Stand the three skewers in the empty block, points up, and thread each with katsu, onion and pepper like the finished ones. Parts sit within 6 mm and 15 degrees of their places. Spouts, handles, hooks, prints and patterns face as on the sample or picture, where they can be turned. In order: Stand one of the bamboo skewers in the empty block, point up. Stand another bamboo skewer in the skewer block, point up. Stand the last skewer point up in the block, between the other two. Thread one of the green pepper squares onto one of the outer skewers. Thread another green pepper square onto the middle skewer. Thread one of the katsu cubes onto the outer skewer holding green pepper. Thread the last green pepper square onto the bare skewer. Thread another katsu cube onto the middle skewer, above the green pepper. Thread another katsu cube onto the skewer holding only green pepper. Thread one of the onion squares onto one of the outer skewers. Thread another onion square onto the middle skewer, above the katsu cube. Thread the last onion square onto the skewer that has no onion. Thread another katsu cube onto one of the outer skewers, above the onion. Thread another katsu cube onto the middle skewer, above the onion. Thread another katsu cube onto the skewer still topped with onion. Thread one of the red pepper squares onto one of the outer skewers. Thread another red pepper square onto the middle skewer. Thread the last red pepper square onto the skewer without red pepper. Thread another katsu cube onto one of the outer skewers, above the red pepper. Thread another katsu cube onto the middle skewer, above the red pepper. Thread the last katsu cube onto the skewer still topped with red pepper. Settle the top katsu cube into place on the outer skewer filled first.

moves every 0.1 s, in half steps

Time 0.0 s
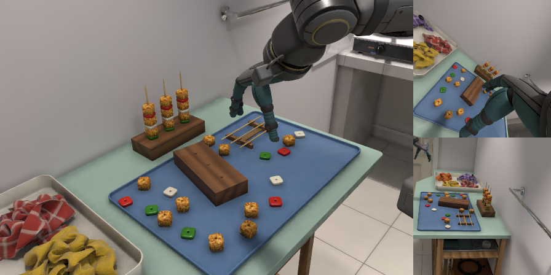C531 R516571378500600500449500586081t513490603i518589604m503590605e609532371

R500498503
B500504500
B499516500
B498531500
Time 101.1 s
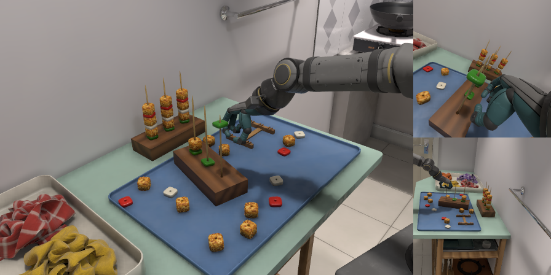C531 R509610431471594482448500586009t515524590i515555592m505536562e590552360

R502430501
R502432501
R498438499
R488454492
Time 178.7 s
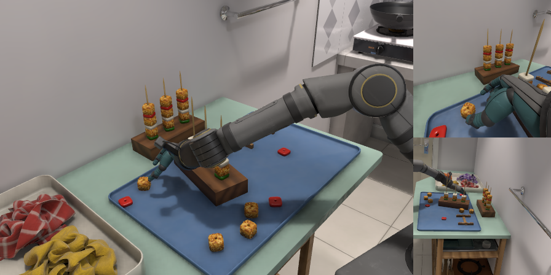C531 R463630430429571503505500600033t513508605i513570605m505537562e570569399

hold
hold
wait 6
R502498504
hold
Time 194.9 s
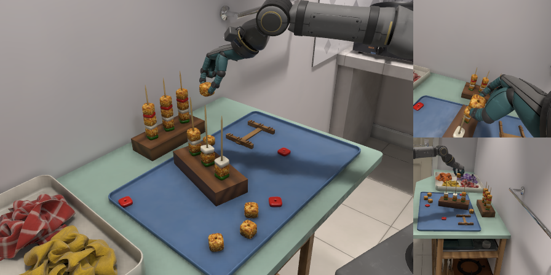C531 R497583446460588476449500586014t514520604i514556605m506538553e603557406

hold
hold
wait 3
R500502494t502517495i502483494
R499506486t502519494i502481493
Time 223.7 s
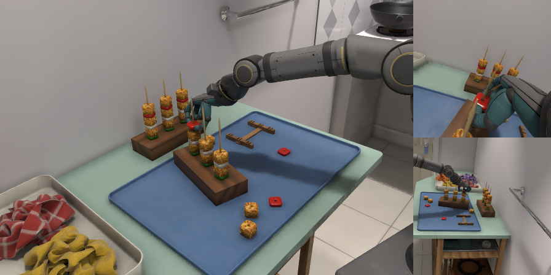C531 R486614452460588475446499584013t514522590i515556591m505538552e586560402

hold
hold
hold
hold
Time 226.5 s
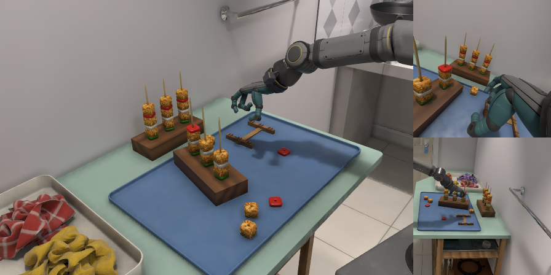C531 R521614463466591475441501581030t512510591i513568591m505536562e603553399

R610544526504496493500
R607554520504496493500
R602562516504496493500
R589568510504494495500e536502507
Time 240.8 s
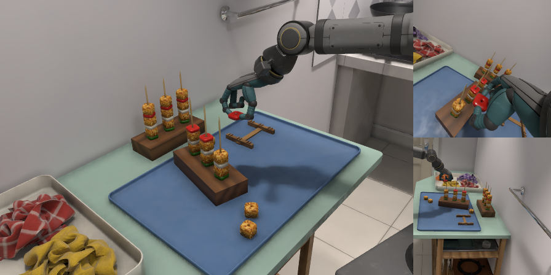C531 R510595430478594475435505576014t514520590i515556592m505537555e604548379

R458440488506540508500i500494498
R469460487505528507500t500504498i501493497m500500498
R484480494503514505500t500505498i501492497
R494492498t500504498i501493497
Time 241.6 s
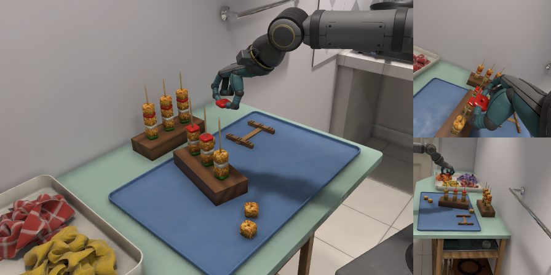C531 R505588428470594483448499585014t514520590i515556592m505537554e603548378

hold
hold
hold
R497502495i501495498
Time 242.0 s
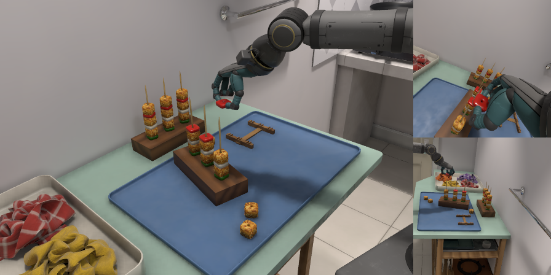C531 R505588428470594483448499585014t514520590i514557592m505537555e603548378

R493504489498502499500t499503498i501493497m500500499
R489508485
R489510485m500500498
R491512489t500503499
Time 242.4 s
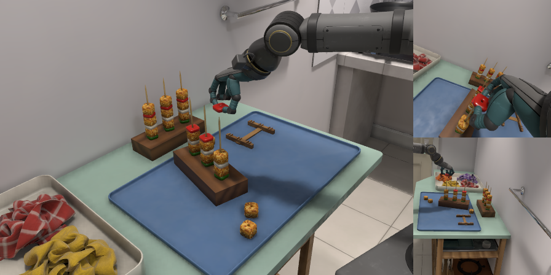C531 R503590426471594482449500586014t514521590i514556592m505537554e603548379

R495512493
R498514499
R500514500
R502518501
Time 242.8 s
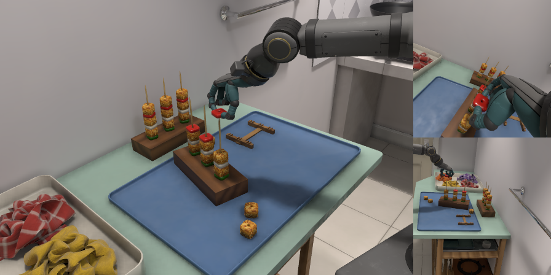C531 R502592425471594482449500586014t514521591i514556592m505537553e603548379

R500520503
R500522503
R502524501
R502526501t499505498i501492497
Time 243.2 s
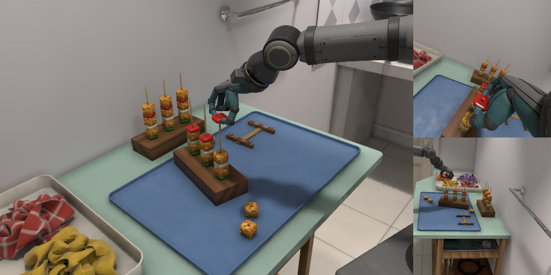C531 R502596425471594482449500586013t514521590i514556591m505537553e603548380

R502528501t499506498i501491497
R502532504t500507497i502490496
R502538504t500508497i502489496
R502544504t500509496i502488495
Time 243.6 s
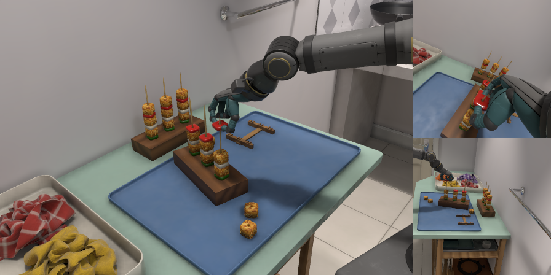C531 R502601425471594482449500586013t514521590i515556591m505537553e603548381

R502548504t500510496
R503548505
R502550504m500501500
R502550504
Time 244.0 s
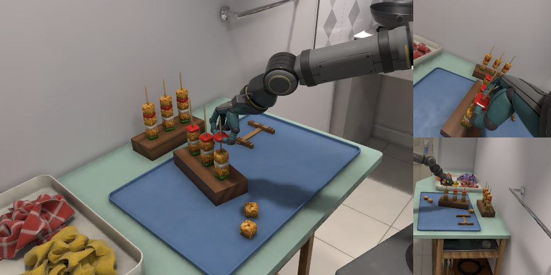C531 R503609426471594482449500586013t514522590i514556591m505538553e603548383

R502550504
R502544501
R502536501
R502524501
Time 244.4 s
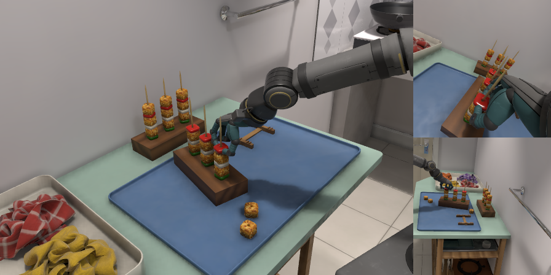C531 R503616426471594482449500586013t514522590i514556591m505538553e602549386

R502514501
hold
hold
hold
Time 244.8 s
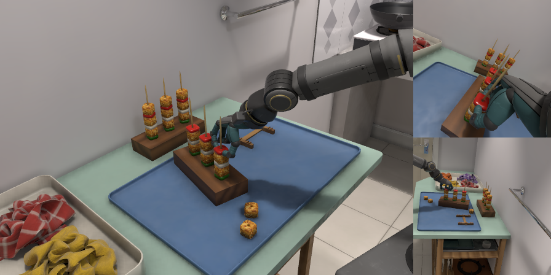C531 R503617426471594482449500586013t514522590i514556591m505538553e602549386

R502500501t500505498i501494498
R500498503t499500500i500499500
R500498503t500499500i500501500
Rt500498500i500501500
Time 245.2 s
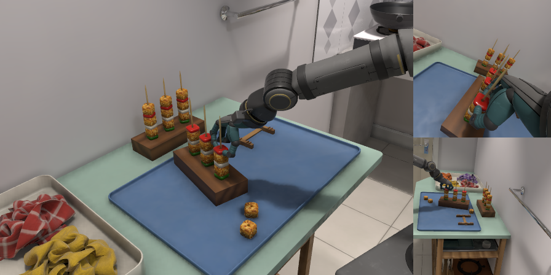C531 R503616426471594482449500586015t514521590i514558591m505538553e602549386

Rt500497500i500501499
R502498501t500497500i500501499
R505490504t499491501i499508500m500499503
R508478507t498491500i499509500m500498506
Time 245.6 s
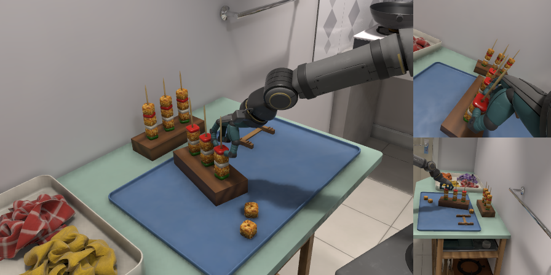C531 R503616426471594482449500586020t514516591i514561591m505538553e602549386

R512464510t499495500i499506501m500498506
R513456516499498502500m500500506
R513458527t500501500e513498500
R510468538497496503500e511502520
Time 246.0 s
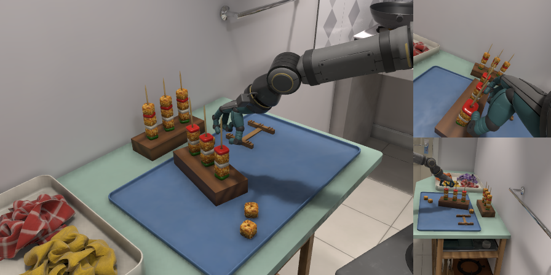C531 R505609429471594482448500585028t513511591i513567592m505537561e603548383

R506480542497496503500m500500501e510506532
R503490537497494503500m500500501e504506532
R500496524
R501498511499498502500
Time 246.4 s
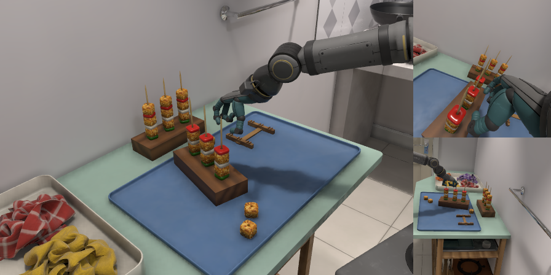C531 R506606435470593479446501584027t513512591i513567592m505537562e605549388

hold
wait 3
Rt501499503i500503504
Rt501493510i499510511
Rt501485513i500517512
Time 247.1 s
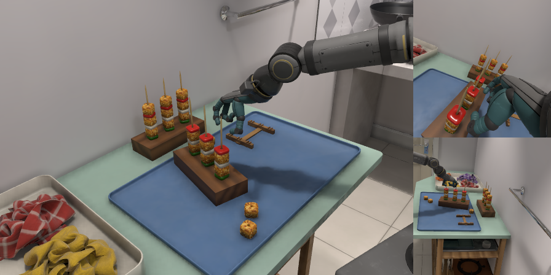C531 R506606435469593479446501584029t513511592i513569594m505537562e605549389

Rt498481509i500518507
Rt500485504
Rt500492500
Rt500496499
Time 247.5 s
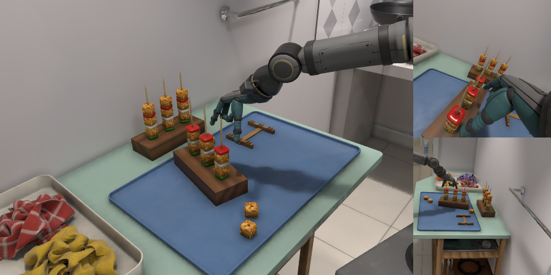C531 R506607435469593479446501584060t513491604i512589604m505537562e605549389

hold
R500500506t499506501i500497501
R500502518499498502500t499512501i500492501
R498504536496496505500t500516501i500489501
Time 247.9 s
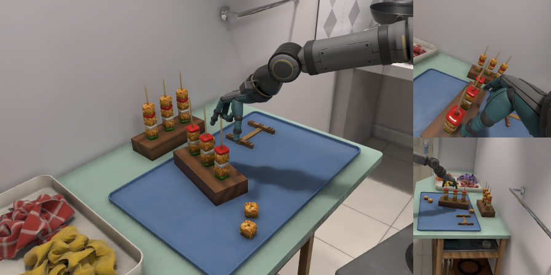C531 R506607436469593479445501584053t513495604i512585605m505537562e605550390

R497510558495494506500t500512500i500488500
R496518578493492508500t500501500i500498500
R495528595492490509500t500508500i500491501m500500499
R494536603492488509500t500503500i500496500m500499500
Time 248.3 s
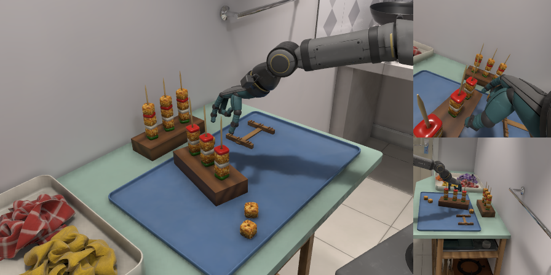C531 R505609448466590474441502581039t513505605i512576605m505537562e606555403

R494542605492488509500
R494544605494488510500m500500501
R491548603492490512500t501510499i501491500m500500499
R489552599492490512500t500500499i500498500m500501500
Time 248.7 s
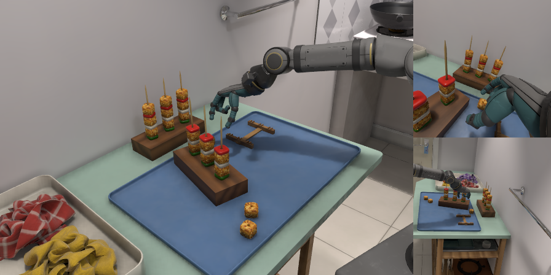C531 R504617467463587467435502576030t513510604i513570605m505536562e605569421

R487558586492490512500t500498500
R486558572492490512500
R487550552494490510500i500502500
R488538532493492508500
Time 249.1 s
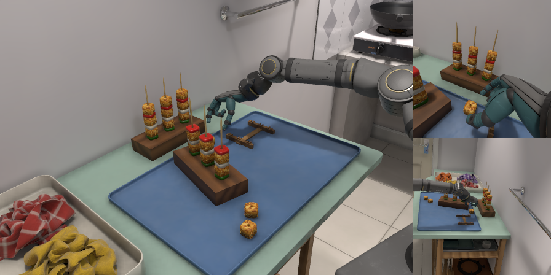C531 R501627481460582460430501571032t513509604i513569605m505537562e599586431

R494522516
hold
hold
hold
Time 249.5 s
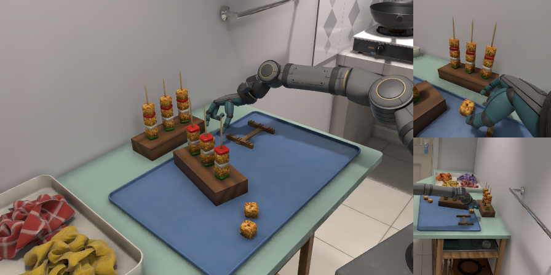C531 R500630483459581457428501570033t513508604i513570605m505537562e597591433

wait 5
R500498497
hold
hold
R500498500
hold
hold
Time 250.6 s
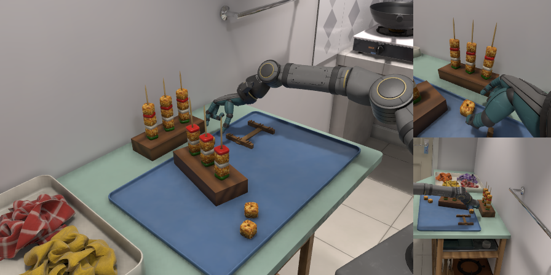C531 R500630483459581458429501570033t513508604i513570605m505537562e597590433

R491510492502498501500t500503500i500497500
R482522484502494501500t500505500i500495500
R477534478502492501500t500505500i500495500
R482536482500494500500t500505500i500495500
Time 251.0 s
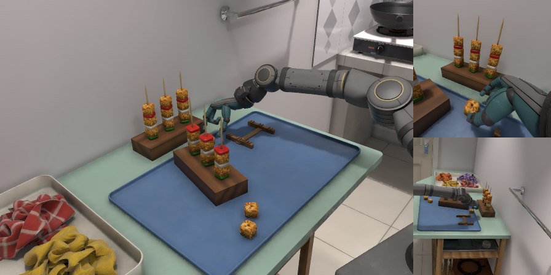C531 R497633481460581457427500568027t513512605i513566605m505537562e596592433

R489528488t500504500i500495500
R494516495t500504500i500495500
R498508499t500504500i500495500
Rt500504500i500495500
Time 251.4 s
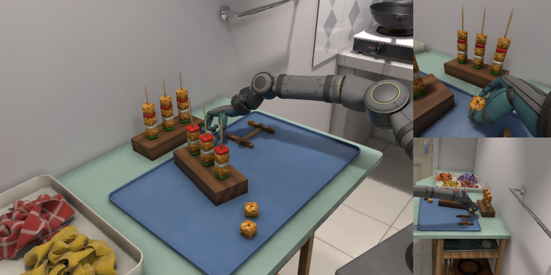C531 R496638479461581456426500567020t513517605i513560605m505537562e595594433

R502500501t500504500i500495500
Rt500504500i500495500
Rt500501500i500498500
Rt500505499i500495499m500500499
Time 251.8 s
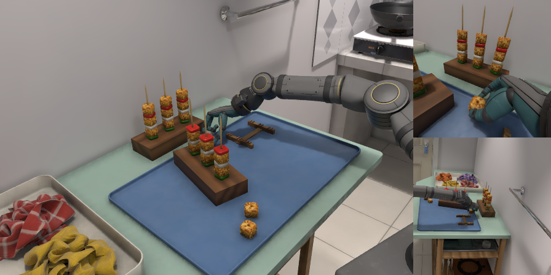C531 R496638479461581456426500567016t513519605i513557606m505537562e595594433

Rt500507498i501494498m500500497
Rt500505499i501495499
Rt500507499i501494499m500500497
R500496500m500500497
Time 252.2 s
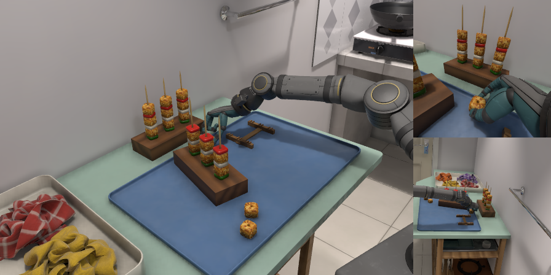C531 R496638479461581456426500567015t513520604i513557605m505537559e595594433

R501482498
R500464497
R497438492500504500500i500493498m500500498e503472490
R492416485498510499500e503458484
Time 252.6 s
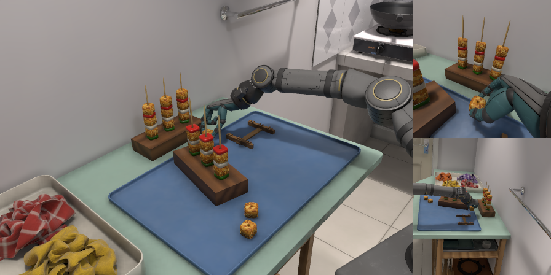C531 R495630478460581457427500568014t513520605i513557605m505537556e595591432

R488398474498514499500e502442476
R485388466498516499500
R481386460500516500500
R481386457499516502500
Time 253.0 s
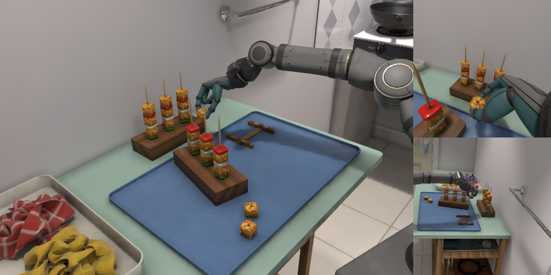C531 R492610472457581461434501575014t513520605i512556605m505537556e595580427

R482386456499516502500
R485388453502518501500
R489396451502520501500
R490408450502518501500
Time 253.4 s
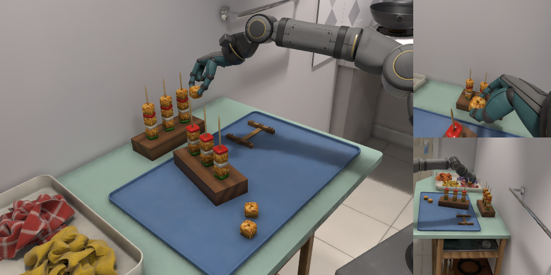C531 R489591464452581467443500582014t513520605i512556605m505537556e593569418

R492428457500514500500
R493450468500510500500
R496474483
hold
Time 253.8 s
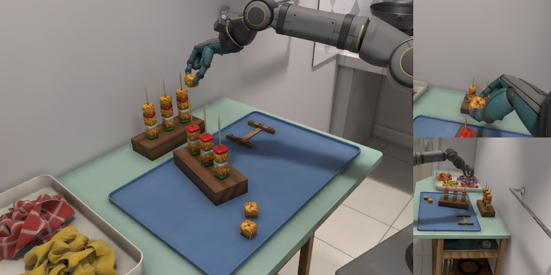C531 R488582458450581470448500586014t513520605i512556605m505537556e592563412

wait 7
R502500501
hold
hold
Rt501509498i502491498m500500499
Rt501510498m500500498
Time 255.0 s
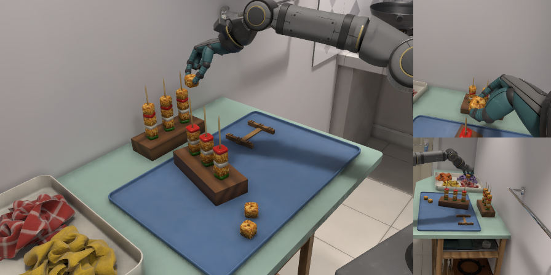C531 R488583458450581470448500585014t513520605i513556605m505537555e592563412

hold
hold
R499502492m500501499
R497504482i501490498
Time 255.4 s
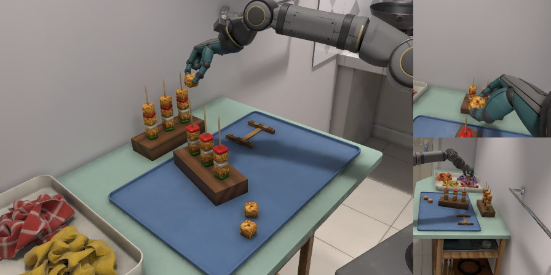C531 R488583458450581470448500585014t513520605i513556605m505537554e592563411

R495508475
R494508476
R496510483
R498510490
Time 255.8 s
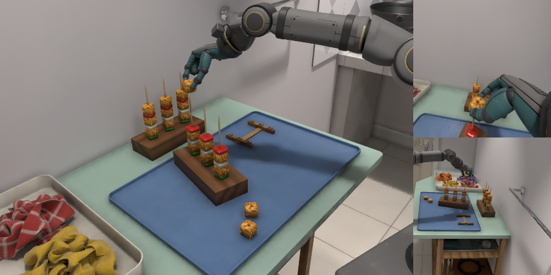C531 R486584454450581470448500585014t513520605i513556606m505538553e593561409

R501512496
R501514498
R500516500
R500520500
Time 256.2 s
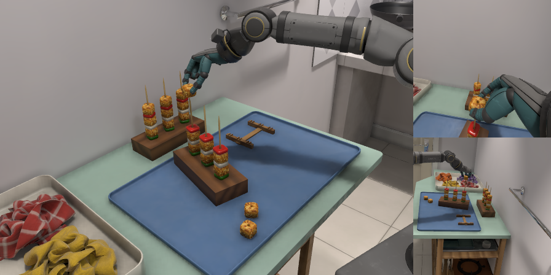C531 R486587453450581470448500586014t513520605i513556606m505538553e594561409

R502526501
R503534503
R504546501t501511497i501490497
R504554501t501513497i501488496e511504509
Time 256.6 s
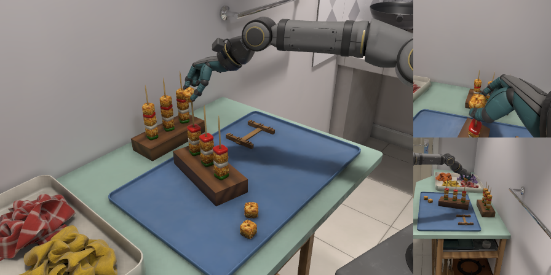C531 R486591453449581470448500585014t514520605i513556606m505538553e595561410

R506558502t500515496i501486495
R504558501t500515496i502486496
R504554501t499503499i500498500
R504550501t499498501
